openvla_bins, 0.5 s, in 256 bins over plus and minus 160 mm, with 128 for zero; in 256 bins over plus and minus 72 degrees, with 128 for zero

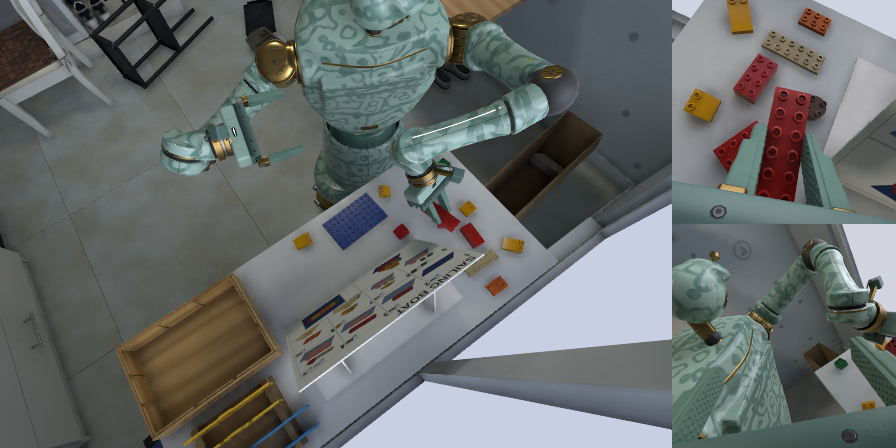R -95 -204 722, 93 -32 18, 34 93 -10, 110. L 260 -27 896, 48 65 59, -67 71 -23, 30. Base. Camera 942, -7 -37 -93

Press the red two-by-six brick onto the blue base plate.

128 128 128 128 128 128 255 109 124 130 130 137 150 0 128 128 128
